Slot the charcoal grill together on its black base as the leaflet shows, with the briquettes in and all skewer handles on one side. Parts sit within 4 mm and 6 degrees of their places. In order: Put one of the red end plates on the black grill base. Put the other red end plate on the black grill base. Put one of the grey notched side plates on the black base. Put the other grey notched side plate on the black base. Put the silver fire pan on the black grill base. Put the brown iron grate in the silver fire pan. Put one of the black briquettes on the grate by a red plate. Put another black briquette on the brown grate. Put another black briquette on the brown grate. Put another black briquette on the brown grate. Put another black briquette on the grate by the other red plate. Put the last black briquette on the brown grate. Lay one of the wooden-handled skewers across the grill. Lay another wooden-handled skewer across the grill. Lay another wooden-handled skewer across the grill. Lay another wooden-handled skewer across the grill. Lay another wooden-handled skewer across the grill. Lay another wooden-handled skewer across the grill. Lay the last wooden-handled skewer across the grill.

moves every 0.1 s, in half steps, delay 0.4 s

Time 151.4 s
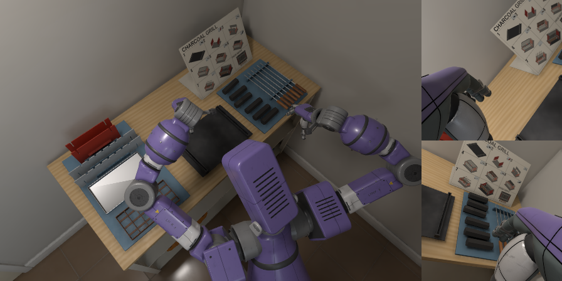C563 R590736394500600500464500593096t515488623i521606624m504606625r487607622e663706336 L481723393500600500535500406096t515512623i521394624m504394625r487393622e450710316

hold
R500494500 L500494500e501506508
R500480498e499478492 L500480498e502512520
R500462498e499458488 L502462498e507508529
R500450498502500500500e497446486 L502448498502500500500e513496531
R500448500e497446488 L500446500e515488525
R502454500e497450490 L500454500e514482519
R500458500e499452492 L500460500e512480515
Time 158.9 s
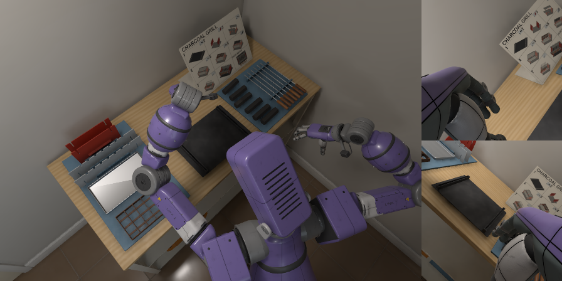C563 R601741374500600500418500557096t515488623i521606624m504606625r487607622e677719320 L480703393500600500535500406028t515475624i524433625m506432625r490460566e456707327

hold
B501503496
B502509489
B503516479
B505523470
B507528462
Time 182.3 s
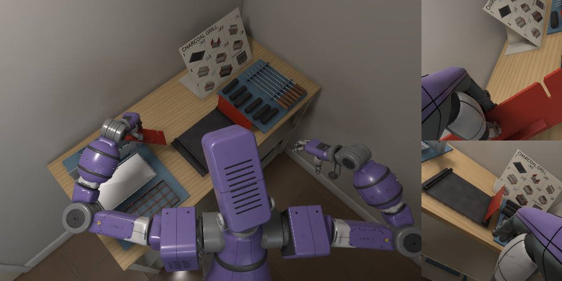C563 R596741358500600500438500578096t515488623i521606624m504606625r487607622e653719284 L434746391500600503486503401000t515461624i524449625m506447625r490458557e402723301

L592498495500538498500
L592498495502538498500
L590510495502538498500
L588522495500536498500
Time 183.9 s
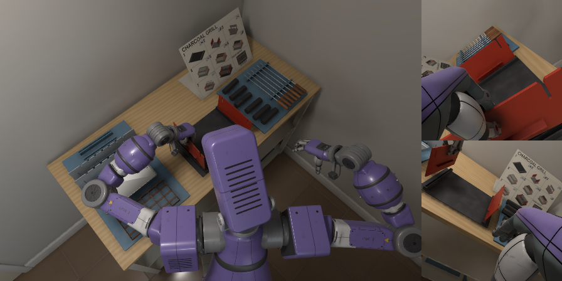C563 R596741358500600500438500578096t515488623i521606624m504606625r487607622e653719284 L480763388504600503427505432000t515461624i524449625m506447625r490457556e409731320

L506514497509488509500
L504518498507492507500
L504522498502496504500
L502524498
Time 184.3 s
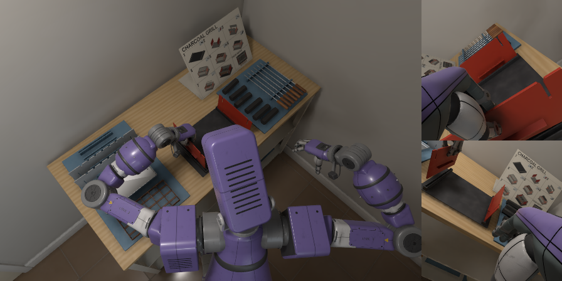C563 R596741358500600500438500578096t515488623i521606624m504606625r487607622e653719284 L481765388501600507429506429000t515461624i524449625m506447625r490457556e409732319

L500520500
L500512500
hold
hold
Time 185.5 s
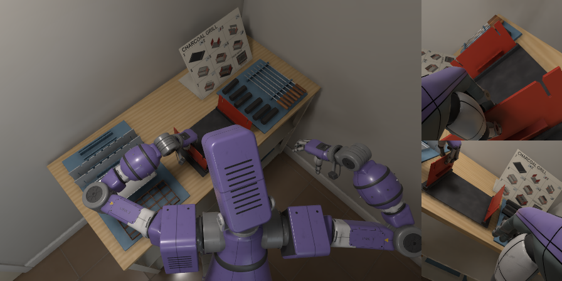C563 R596741358500600500438500578096t515488623i521606624m504606625r487607622e653719284 L482774387498599512431507428000t515461624i524449625m506447625r490457556e408735318

L496500504496500496500
L498500504
L500500504496500498500
L500500504496500500500
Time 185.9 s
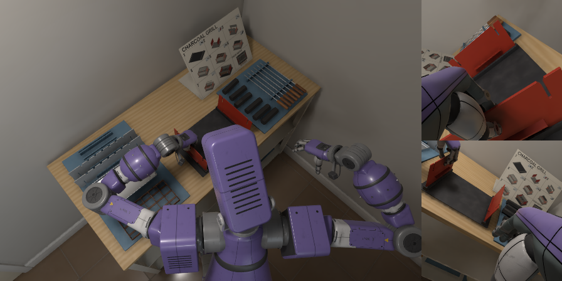C563 R596741358500600500438500578096t515488623i521606624m504606625r487607622e653719284 L482775388500600510431507428000t515461624i524449625m506447625r490457556e408735317

L502500504496500504500
L504500504496500504500
L504500504496500504500
hold
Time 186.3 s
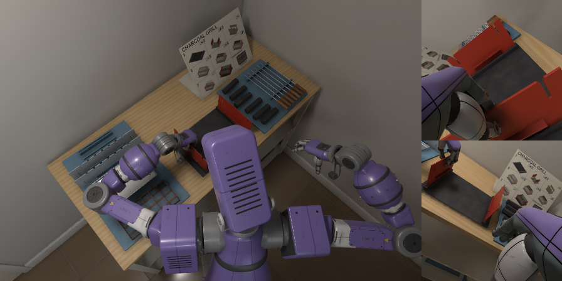C563 R596741358500600500438500578096t515488623i521606624m504606625r487607622e653719284 L481776388501600507431505427000t515461624i524449625m506447625r490457556e409736318

hold
hold
L500500500t501489496i498505498m500505498
L500498500t501500500i500501500m500501500
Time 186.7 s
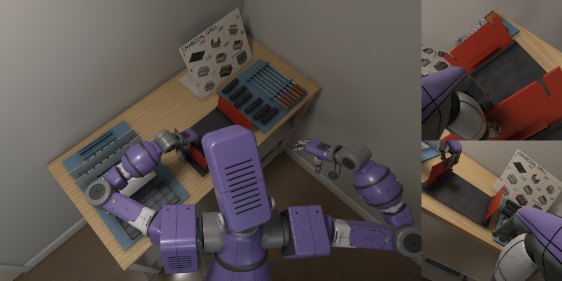C563 R596741358500600500438500578096t515488623i521606624m504606625r487607622e653719284 L482777389498600504431502427000t515461624i524449625m506447625r490457556e410736321

Lt500501500i500499500m500499500
L500494500t500501500i500499500m500498500
L500478500t500501500i500497500m500498500
L500458498t500502500m500497500
L496430498498498500500t500508500i500490500m500492500r500502504
L486414499498494500500t500513500i499488499m500487500r500503506e496462504
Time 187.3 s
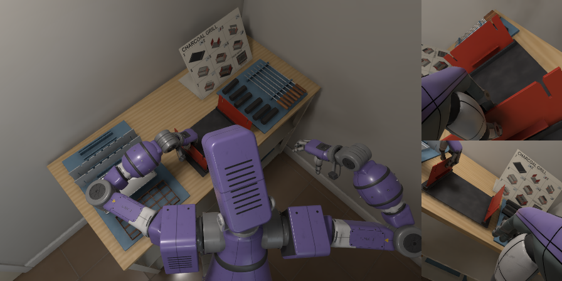C563 R596741357500600500438500578096t515488623i521606624m504606625r487607622e653719284 L482777389498600505431502427001t515463624i524447626m507446625r490457556e410736321

L456432498500482500500t500510500i500487500r500502507
L427464497500468500500r500501506
L409486495498462498500r500500504
L407496497498460498500i500499500
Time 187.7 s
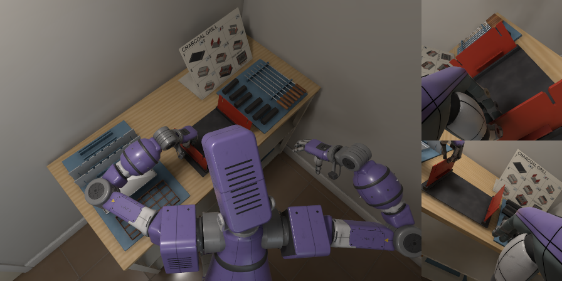C563 R596741357500600500438500578096t515488623i521606624m504606625r487607622e653719284 L481766389498600504432502427012t515468624i524441626m507440625r490458558e410731322

L409500497498462500500r500500501
L409500497498462500500r500500501
L409500497500462500500
L407500497500460500500
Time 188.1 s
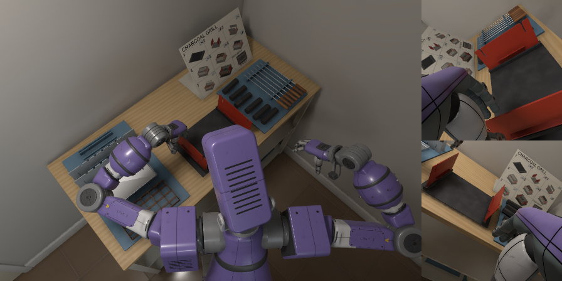C563 R596741357500600500438500578096t515488623i521606624m504606625r487607622e653719284 L466758388498600503450502414029t515475624i524431626m507431625r490460565e405727311

L407500497500460500500
L407500497498460500500
L407500495498462500500
L407500495500462500500
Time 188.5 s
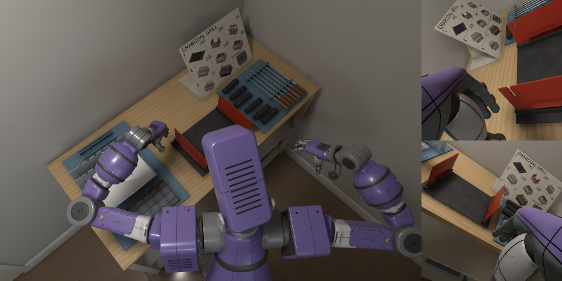C563 R596741357500600500438500578096t515488623i521606624m504606625r487607622e653719284 L447758388498600502476501403030t515476624i524431626m507431625r490460566e402725301

L409500497500462500500
L409500497500460500500
L409500497500460500500
L409500497500460500500
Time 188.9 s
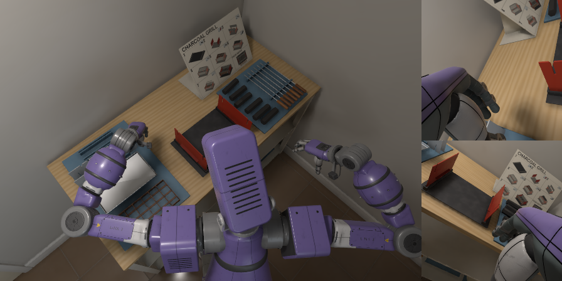C563 R596741357500600500438500578096t515488623i521606624m504606625r487607622e653719284 L428758387498600500504500400030t515476624i524431626m507431625r490460566e401722294

L409500497500462500500
L409502497500462500500
L409502495500460500500
L413508497500462500500
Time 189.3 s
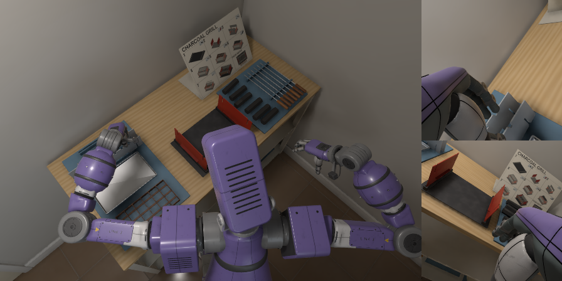C563 R596741357500600500438500578096t515488623i521606624m504606625r487607622e653719284 L408758387499600500532500405030t515476624i524431626m507431625r490460566e401722291

L429538497500470500500
L454568499500482500500
L480572500500492500500
L494556499
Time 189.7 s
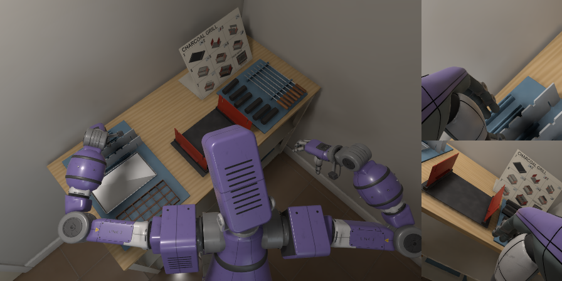C563 R596741357500600500438500578096t515488623i521606624m504606625r487607622e653719284 L390759386500600499557499418030t515476624i524431626m507431625r490460566e401722292

L502530500
L502510500
hold
hold
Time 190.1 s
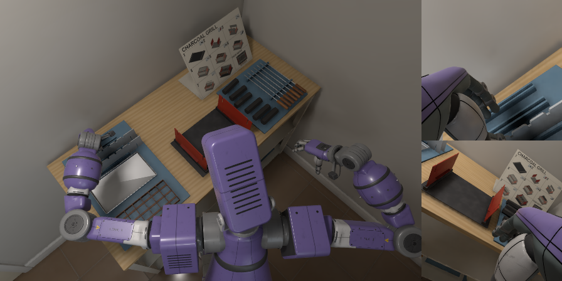C563 R596741357500600500438500578096t515488623i521606624m504606625r487607622e653719284 L381771386501600499567499425030t515476624i524431626m507431625r490460566e401724293

L502514500t500495500i500506500m500506500
L502530498500498502500
L502548498t500495500i500506500m500506500
L502556498t500496500i500506500m500506500
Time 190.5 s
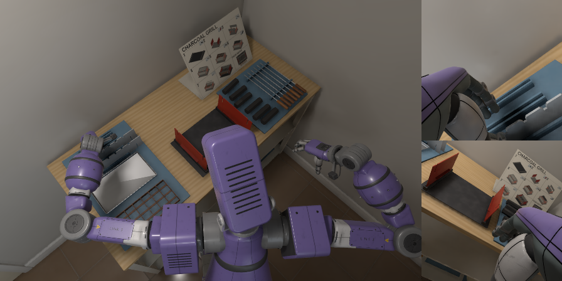C563 R596741357500600500438500578096t515488623i521606624m504606625r487607622e653719284 L381774386501600499566499425030t515476624i524431626m507431625r490460566e401724292

L502552500t500496500i500506500m500506500
L500538500t500496500i500506500m500506500
L500522500t500496500i500507500m500506500
Lt500496500i500507500m500506500
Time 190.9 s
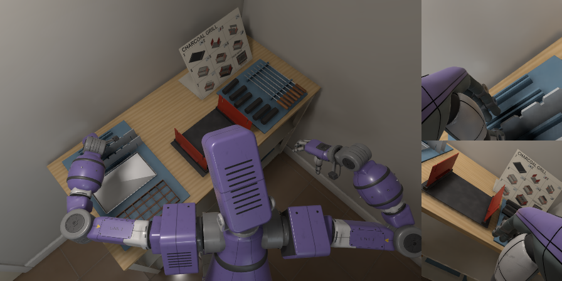C563 R596741357500600500438500578096t515488623i521606624m504606625r487607622e653719284 L382781386500600500567500426018t515470624i524437626m507438626r490460566e401725293

Lt500496500i500506499m500505499
Lt500495500m500501499
Lt500497500
Lt500492497i498505498m499505498r500500499
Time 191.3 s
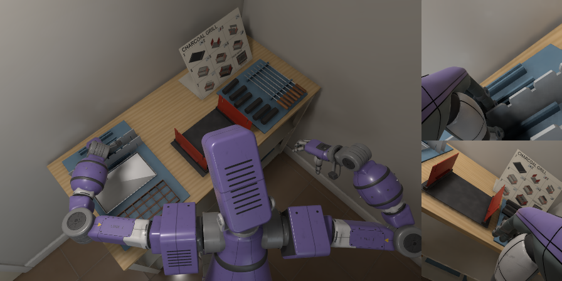C563 R596741357500600500438500578096t515488623i521606624m504606625r487607622e653719284 L382788386500600500567500426006t515466624i524445626m507445626r490460566e401726293

Lt501485494i497509497m499509496r500500497
Lt502480491i496512495m499511495
Lr500500497
Lt502480492i497512495m498510495r500500497
